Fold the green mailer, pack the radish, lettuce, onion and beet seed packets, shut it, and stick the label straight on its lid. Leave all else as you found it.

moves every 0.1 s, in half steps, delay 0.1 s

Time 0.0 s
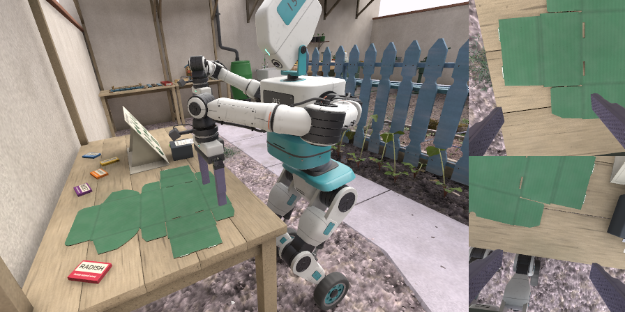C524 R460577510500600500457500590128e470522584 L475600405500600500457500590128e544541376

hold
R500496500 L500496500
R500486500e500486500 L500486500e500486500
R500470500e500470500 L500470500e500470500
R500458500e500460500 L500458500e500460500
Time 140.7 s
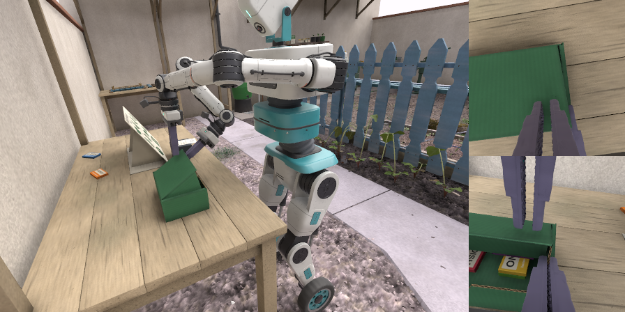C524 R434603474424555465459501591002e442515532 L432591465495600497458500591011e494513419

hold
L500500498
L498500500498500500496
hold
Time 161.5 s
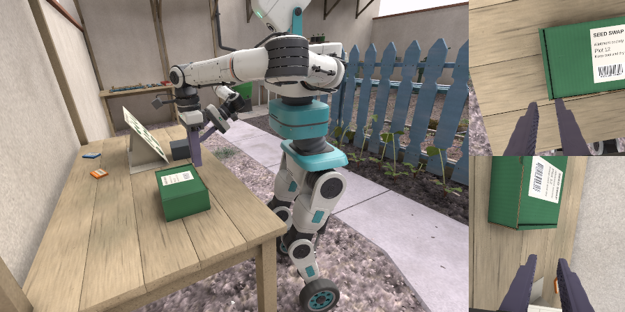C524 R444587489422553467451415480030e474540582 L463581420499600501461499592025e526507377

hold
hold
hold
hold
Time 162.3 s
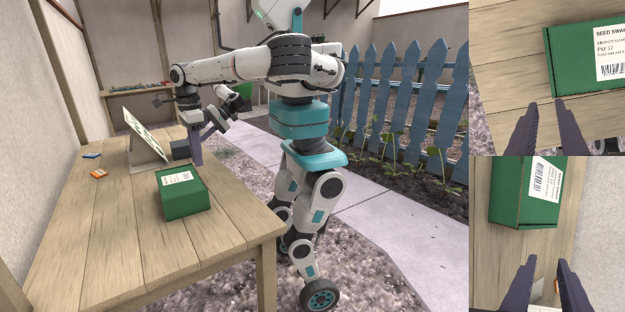C524 R444588489422553468451415480030e474540582 L463581420500600500461500592025e525507378

hold
hold
hold
hold
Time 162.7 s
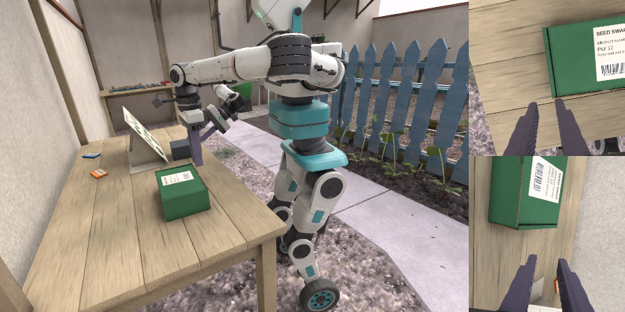C524 R444588489422553468451415480030e474540582 L463581420500600500461500592025e525507378

done
